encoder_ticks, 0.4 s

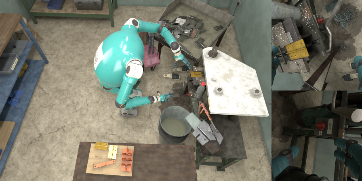R joints 1 19 -10 105 5 -7 6, 409 -221 497, 87 23 -43, 42 10 90, 60, tips 0 -39 145, 12 38 147, -12 38 147. L joints 87 38 -55 110 46 -84 45, 530 -29 720, 39 -29 -88, -71 52 -48, 126, tips 0 75 145, 12 -74 147, -12 -74 147. Torso joints 315. Base. Camera 10 -1122 2167, 4 52 -85, 99 -11 -2
2063,2261,1932,3241,2104,1973,2121,60,0,-39,145,12,38,147,-12,38,147,3038,2478,1423,3302,2571,1096,2562,126,0,75,145,12,-74,147,-12,-74,147,315,0,0,2048

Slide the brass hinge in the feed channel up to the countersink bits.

2076,2260,1931,3220,2105,1981,2123,61,0,-39,146,12,38,147,-12,38,147,3020,2470,1410,3283,2550,1115,2555,126,0,75,145,12,-74,147,-12,-74,147,315,0,0,2048
